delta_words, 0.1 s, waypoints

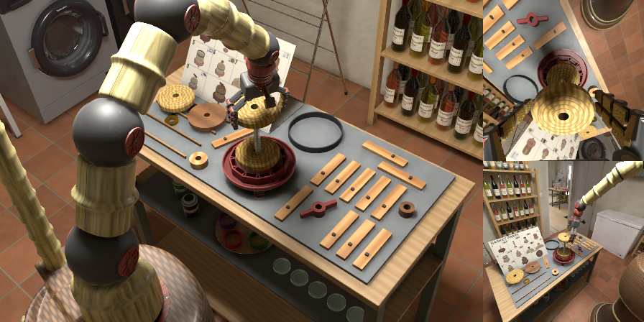R -30 1050 1219, -8 97 25, -94 0 -33, 127. Base. Camera 1315, -5 71 71, 100 7 0

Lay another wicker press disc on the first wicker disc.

R down 16 cw 1 close 9
